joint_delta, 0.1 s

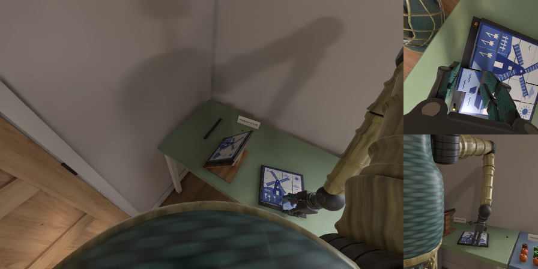R joints 114 41 -25 132 -47 33 -70, 321 -460 39, 20 18 -96, 90 -42 10, 56. Torso joints 819. Camera 125 -11 883, 63 -8 -77, -12 -99 0

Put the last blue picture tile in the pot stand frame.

R449430507532625611438500
